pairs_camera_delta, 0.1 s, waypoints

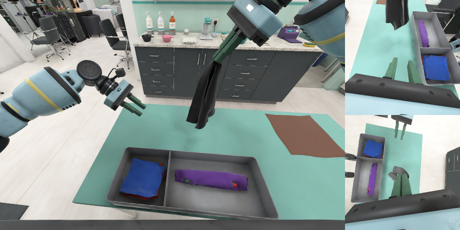R 128 -161 338, -46 51 72, -20 -86 48, 2. L -128 -21 497, 73 57 37, -28 75 -61, 28. Base. Head 0 46. Camera 1348, 0 -70 -72

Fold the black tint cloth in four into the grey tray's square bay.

R: position x=+0 y=-1 z=+0 rotation rx=+0.5 ry=-0.1 rz=+0.1 grip=+1 | L: position x=+20 y=+0 z=+0 rotation rx=-2.3 ry=+4.4 rz=-1.6 | base forward=+0 left=+1 turn_left=+0.0 | head pan=-0.3 tilt=+0.0
